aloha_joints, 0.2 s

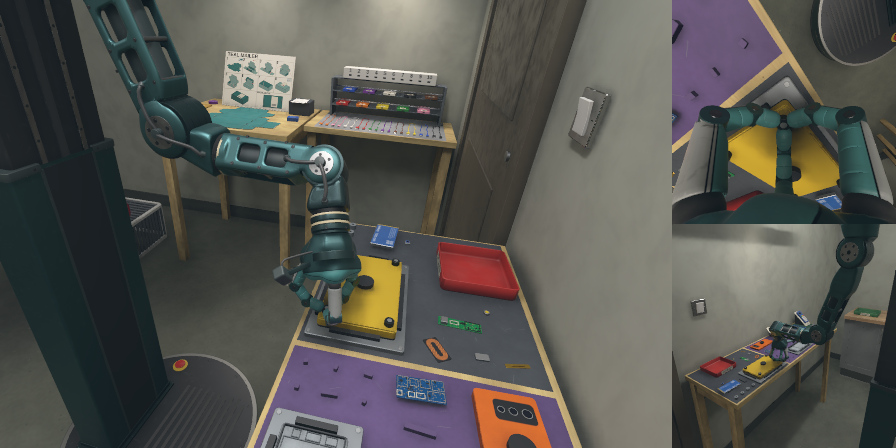R joints 2 12 77 -36 -73 -112, 479 -73 870, 0 0 -100, -44 90 1, 11, tips 0 -14 135, 11 7 136, -12 7 136. Torso joints 829. Base. Camera 585 -542 1305, -18 86 -48, 97 24 6
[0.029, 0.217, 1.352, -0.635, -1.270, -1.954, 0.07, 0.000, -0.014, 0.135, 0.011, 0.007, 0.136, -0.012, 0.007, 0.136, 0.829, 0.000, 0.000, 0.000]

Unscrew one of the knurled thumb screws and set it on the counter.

[0.091, 0.137, 1.458, -0.407, -1.013, -2.472, 0.00, 0.000, -0.006, 0.130, 0.000, -0.001, 0.127, -0.001, -0.001, 0.127, 0.829, 0.000, 0.000, 0.000]
